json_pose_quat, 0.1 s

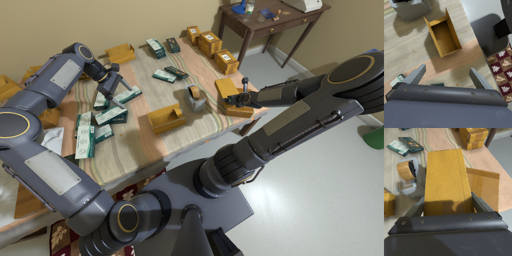R 399 -472 181, 69 -16 -71, -23 -97 0, 106. L 571 71 279, -17 -30 -94, -87 50 0, 110. Camera 31 -30 767, 43 -21 -88, -44 -90 0
{"right": {"position": [0.399, -0.472, 0.181], "rotation": [0.042, 0.918, -0.105, 0.380], "gripper": 0.106}, "left": {"position": [0.571, 0.071, 0.279], "rotation": [0.151, 0.493, -0.853, 0.087], "gripper": 0.110}}

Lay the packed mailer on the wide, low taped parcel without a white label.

{"right": {"position": [0.388, -0.522, 0.165], "rotation": [0.070, 0.908, -0.173, 0.374], "gripper": 0.103}, "left": {"rotation": [0.150, 0.492, -0.853, 0.087]}}
